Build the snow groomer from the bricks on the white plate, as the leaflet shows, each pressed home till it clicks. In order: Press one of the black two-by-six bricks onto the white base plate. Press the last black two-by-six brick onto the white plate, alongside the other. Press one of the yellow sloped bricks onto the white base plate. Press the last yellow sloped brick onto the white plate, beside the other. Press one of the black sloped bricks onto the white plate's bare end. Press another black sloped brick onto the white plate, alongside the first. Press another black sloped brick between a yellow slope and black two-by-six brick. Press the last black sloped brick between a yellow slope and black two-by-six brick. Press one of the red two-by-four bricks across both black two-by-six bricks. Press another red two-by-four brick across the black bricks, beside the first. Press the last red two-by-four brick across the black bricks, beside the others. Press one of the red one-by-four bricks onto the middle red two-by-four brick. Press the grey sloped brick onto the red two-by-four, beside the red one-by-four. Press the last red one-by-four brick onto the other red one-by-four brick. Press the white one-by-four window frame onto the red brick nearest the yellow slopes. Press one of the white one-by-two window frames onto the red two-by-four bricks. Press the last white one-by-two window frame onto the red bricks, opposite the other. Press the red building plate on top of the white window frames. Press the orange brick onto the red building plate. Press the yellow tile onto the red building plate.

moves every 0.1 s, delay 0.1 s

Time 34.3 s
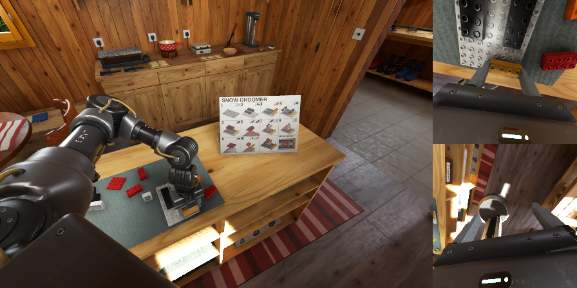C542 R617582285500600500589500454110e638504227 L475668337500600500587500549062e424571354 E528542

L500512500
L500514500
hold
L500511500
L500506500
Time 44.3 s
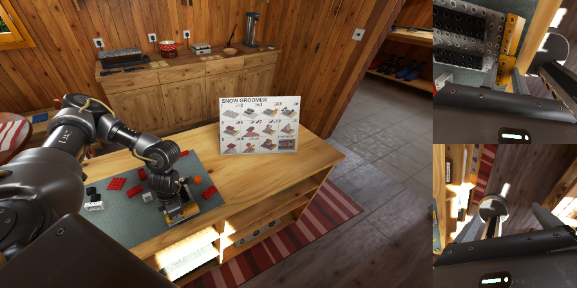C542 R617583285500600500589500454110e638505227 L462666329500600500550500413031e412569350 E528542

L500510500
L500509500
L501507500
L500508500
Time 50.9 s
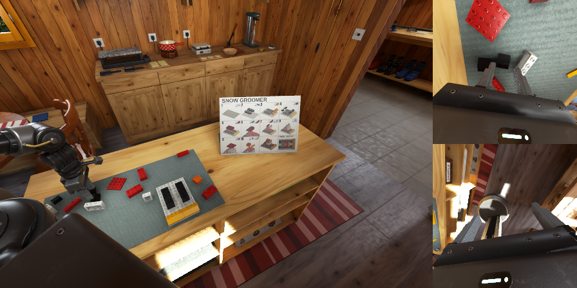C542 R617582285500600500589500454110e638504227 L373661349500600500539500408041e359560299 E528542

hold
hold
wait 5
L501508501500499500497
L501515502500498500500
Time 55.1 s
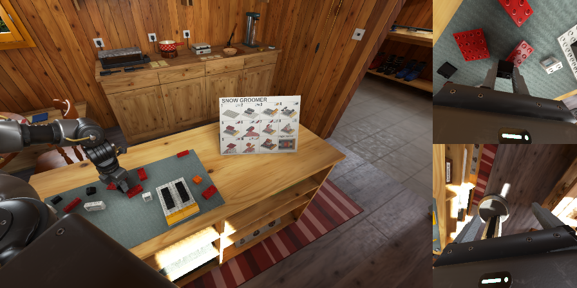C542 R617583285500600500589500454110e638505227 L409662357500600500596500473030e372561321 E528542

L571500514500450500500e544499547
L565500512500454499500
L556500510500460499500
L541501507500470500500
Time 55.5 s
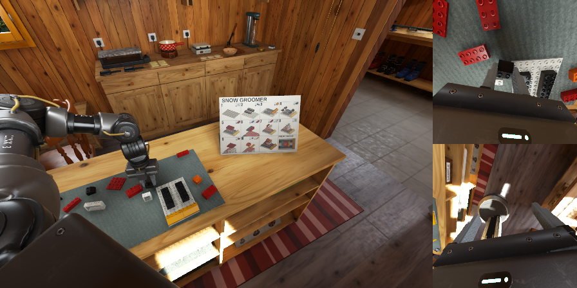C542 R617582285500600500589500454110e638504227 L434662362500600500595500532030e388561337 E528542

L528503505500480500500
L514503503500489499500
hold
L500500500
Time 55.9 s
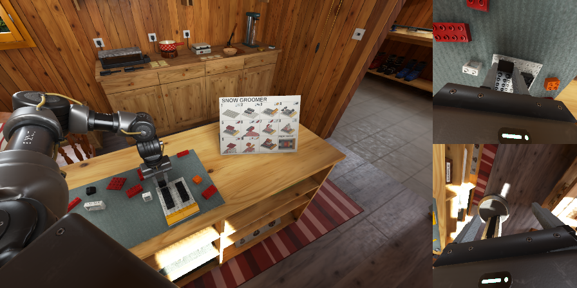C542 R617582285500600500589500454110e638504227 L442663363500600500587500549030e394563341 E528542

hold
hold
L500500500500500501500
hold
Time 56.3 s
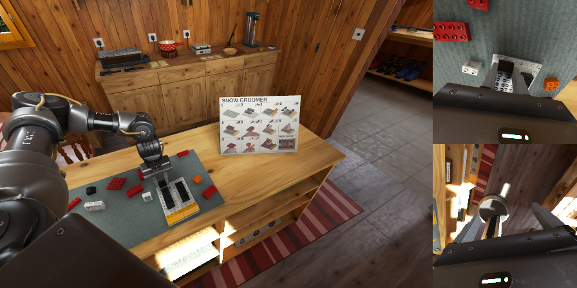C542 R617582285500600500589500454110e638504227 L442663363500600500587500549030e394563341 E528542

hold
hold
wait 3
L500501500
L500503500
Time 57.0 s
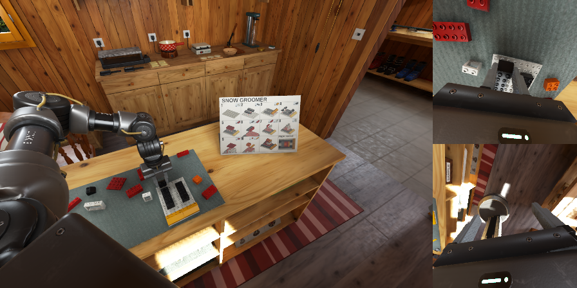C542 R617582285500600500589500454110e638504227 L441663363500600500587500549030e394563341 E528542

L500506500
L500509500
L500511500
L500511499
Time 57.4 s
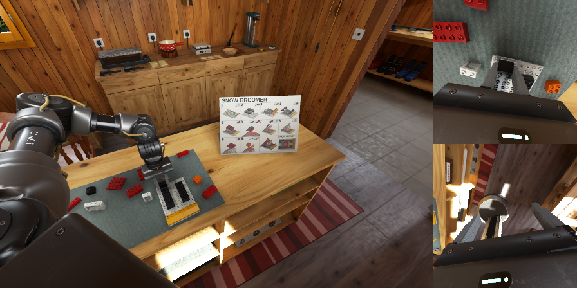C542 R617582285500600500589500454110e638504227 L442666364500600500587500549030e395564342 E528542

L500509499
L500507499
L500506500
L500507500
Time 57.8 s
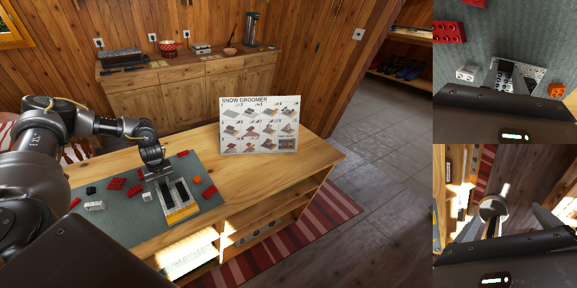C542 R617582285500600500589500454110e638504227 L442669363500600500587500549030e396566342 E528542

L500509500
L500509500
L500508500
L500507500
L500504500
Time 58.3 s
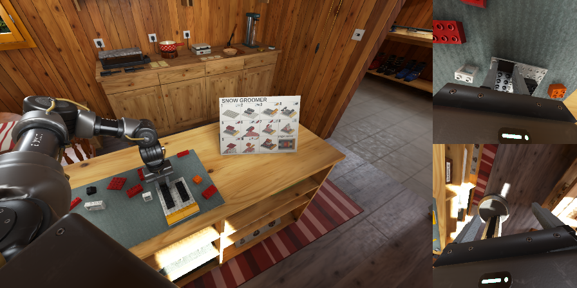C542 R617582285500600500589500454110e638505228 L442669364500600500587500549030e396566343 E528542

L500501500
hold
hold
hold
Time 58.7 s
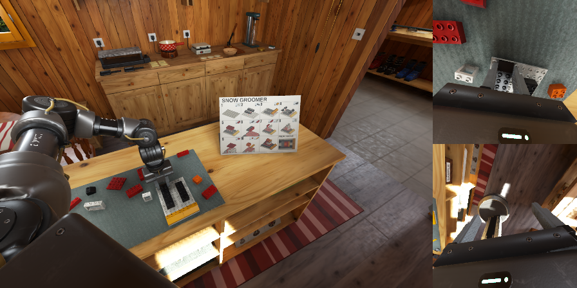C542 R617582285500600500589500454110e638504227 L442669363500600500587500549030e396566342 E528542

L500501500500500500511
hold
hold
hold
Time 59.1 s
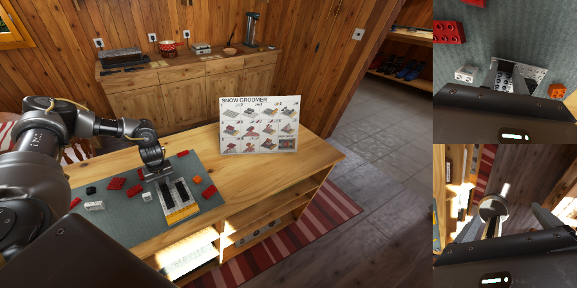C542 R617582285500600500589500454110e638504227 L442670363500600500587500549041e396566342 E528542

L500498500
L500491499
L499483499
L492478499500499500500
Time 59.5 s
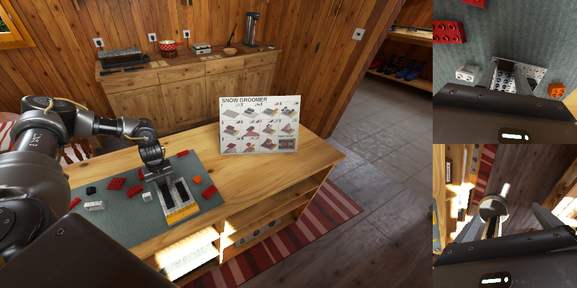C542 R617582285500600500589500454110e638504227 L442667363500600500587500549041e395565342 E528542

L483478498499497500500
L469485496499495500500
L456493494500494500500
L441499491500492500500
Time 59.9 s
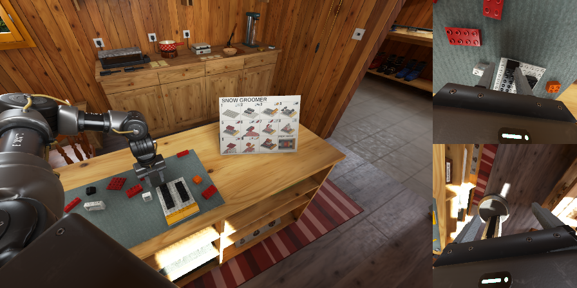C542 R617582285500600500589500454110e638504227 L431661362500600500584500554041e385562335 E528542

L432500490500491500500
L427500489500490500500
L427500490500490500500
L428500490500490500500
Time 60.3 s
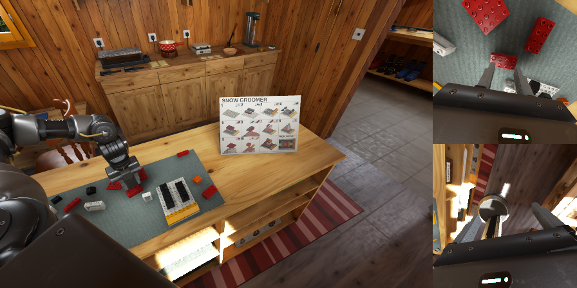C542 R617582285500600500589500454110e638504227 L402661357500600500576500565041e370561318 E528542

L428500490500490500500
L427500490500490501500
L427500490500489501500
Re501500500 L428500490500490501500e486499472
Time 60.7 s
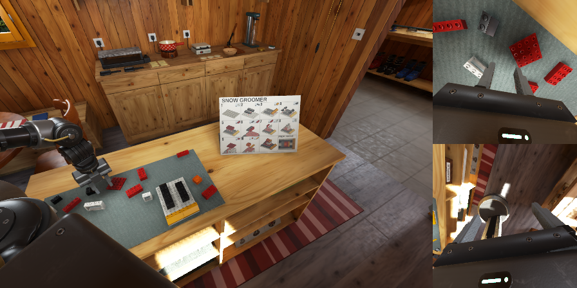C542 R617582285500600500589500454110e638504227 L374661353500600500566500575041e362559305 E528542

L427500490500490500500
L428500490500490500500
L430500490500490500500
L436500491500491501500
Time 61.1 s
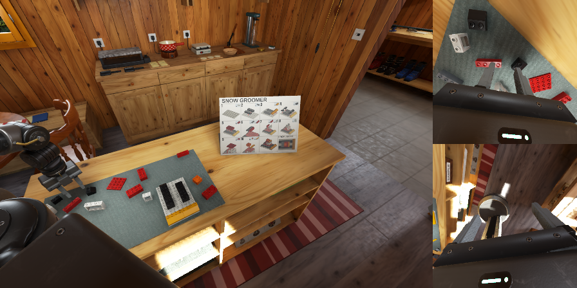C542 R617582285500600500589500454110e638505227 L347661349501600500556500583041e359559298 E528542

L445500492501492501500
L459500495501494501500
L472499496500496501500
L486499499
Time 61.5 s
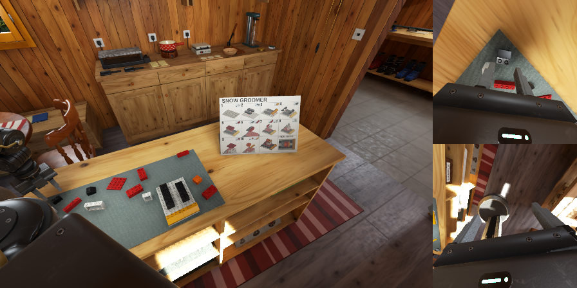C542 R617582285500600500589500454110e638505227 L333661347500600500550500587041e360559300 E528542

hold
hold
hold
hold
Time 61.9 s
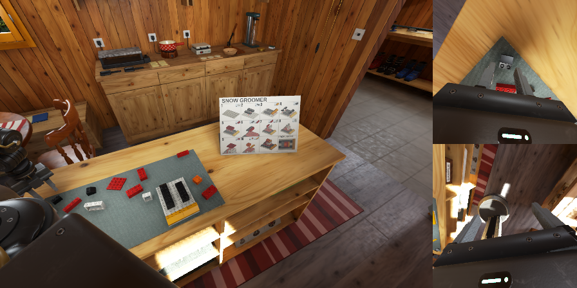C542 R617583285500600500589500454110e638505227 L331661347500600500550500587041e360559301 E528542

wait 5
L501508501
L502516502
L502520503
L500518501
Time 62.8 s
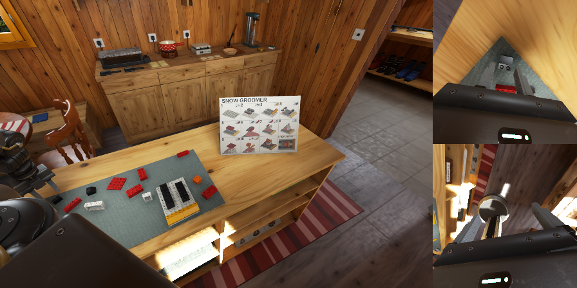C542 R617583285500600500589500454110e638505227 L332665347500600500549500587041e361561304 E528542

L500515500
L500512499
L500508499
L500505500
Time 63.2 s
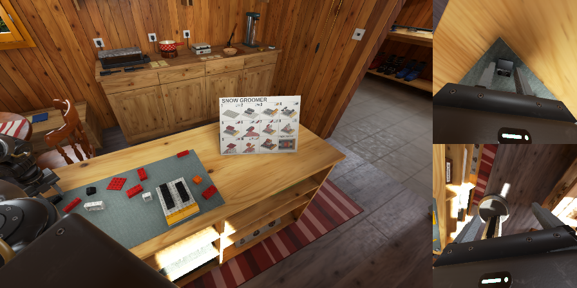C542 R617583285500600500589500454110e638505227 L332670347500600500550500587041e363562307 E528542

hold
hold
hold
L500500500500500500479
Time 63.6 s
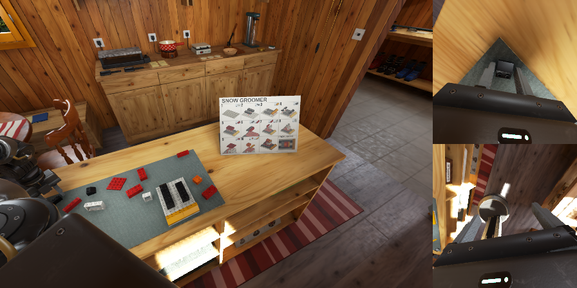C542 R617583285500600500589500454110e638505227 L332671347500600500549500587041e363562307 E528542

hold
hold
hold
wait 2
L508492501
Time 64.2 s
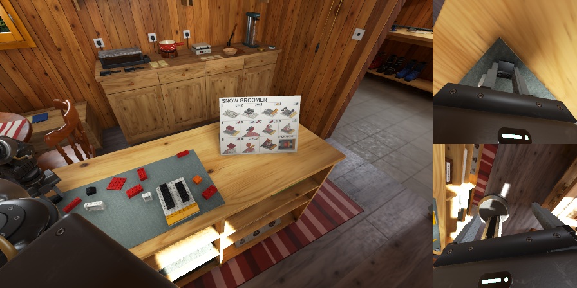C542 R617583285500600500589500454110e638505227 L332671347500600500549500587030e363562307 E528542

L517484503500502500500
L532476506500504500500
L544476507500506499500e492488484
L558483510500507499500e496491493
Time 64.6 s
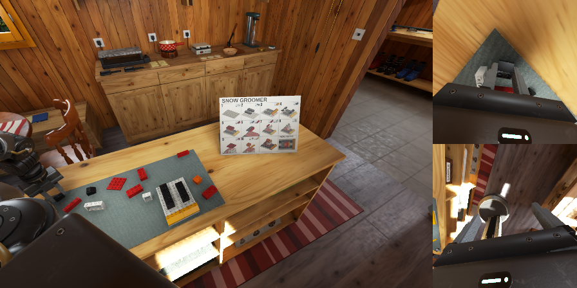C542 R617582285500600500589500454110e638505227 L340665349500600500552500585030e360559301 E528542

L567493511500508500500e501497501
L573499514500509500500
L573500514500509500500
L573500513499509499500
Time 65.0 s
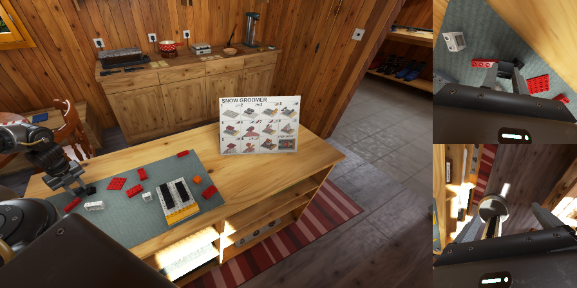C542 R617582285500600500589500454110e638505227 L365662354499600501561500579030e361559304 E528542

L573500513499509499500
L573500512499509499500
L573500513500509500500
L572500513500509500500
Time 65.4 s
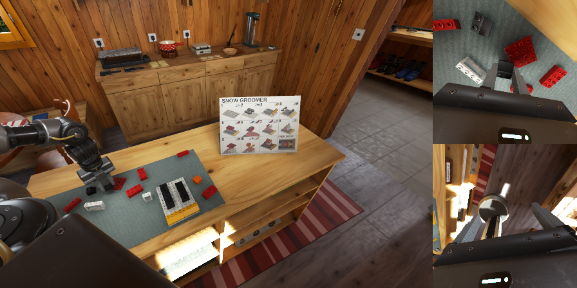C542 R617582285500600500589500454110e638505227 L392662359500600500570500571030e368561316 E528542

L572500513500509500500
L572500512500509499500e538506542
L573500513500509500500
L573499513500509500500
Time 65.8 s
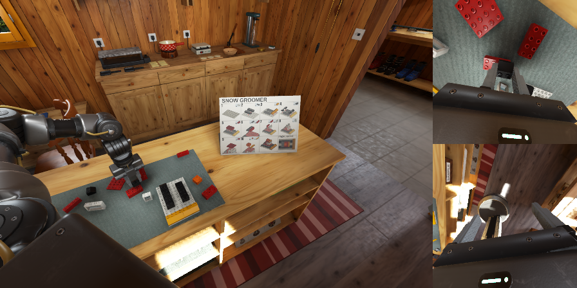C542 R617582285500600500589500454110e638505227 L420662364500600500578500563030e382564332 E528542

L572500513500509500500
L565500511500508500500
L556500510500507499500
L540501507500505499500
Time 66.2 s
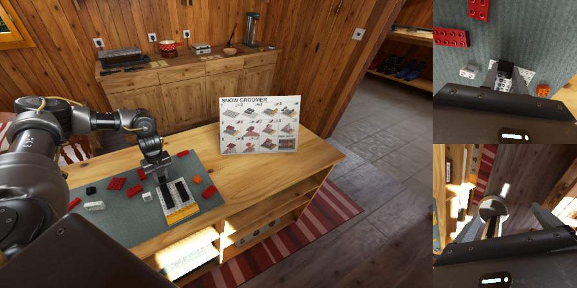C542 R617582285500600500589500454110e638505227 L446662369500600500585500553030e400566345 E528542

L527503504500504500500
L514503502
hold
hold
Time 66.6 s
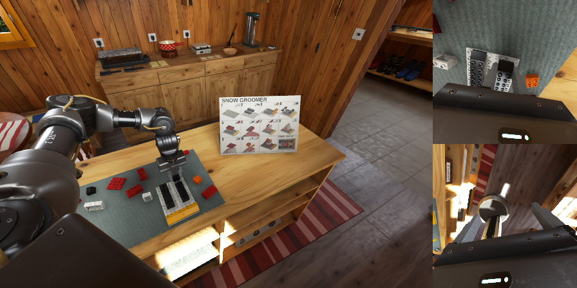C542 R617582285500600500589500454110e638505227 L456663371500600500587500549030e407568348 E528542

hold
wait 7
L500501500
L499503500
L499507500
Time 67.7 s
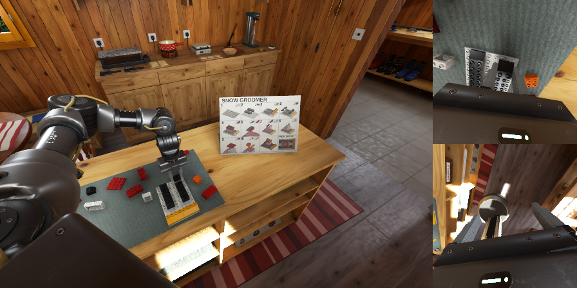C542 R617582285500600500589500454110e638505227 L456663371500600500587500549030e407568348 E528542

L499509500
L500511500
L501510500
L501509499
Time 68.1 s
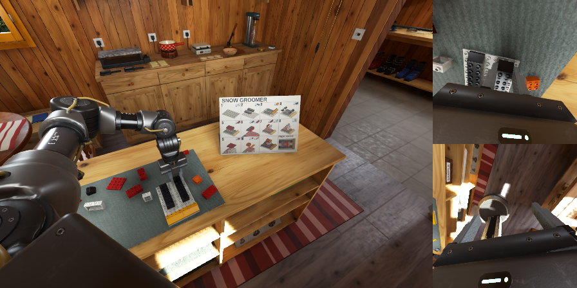C542 R617582285500600500589500454110e638505227 L455667371500600500587500550030e407570348 E528542

L500507499
L500507500
L500507500
L500509500
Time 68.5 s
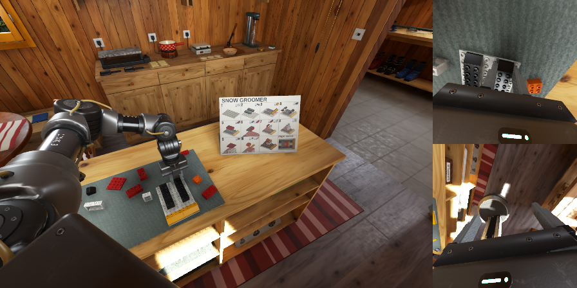C542 R617582285500600500589500454110e638505228 L456669372500600500587500549030e408571349 E528542

L500509500
L500508500
L500507500
L500504500
L499501500e501497501
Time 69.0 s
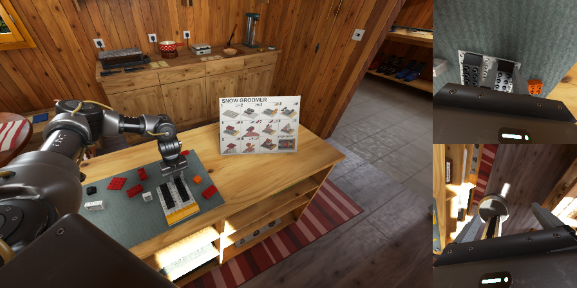C542 R617582285500600500589500454110e638505228 L456670372500600500587500549030e408571349 E528542

hold
hold
hold
L500501500500500500511
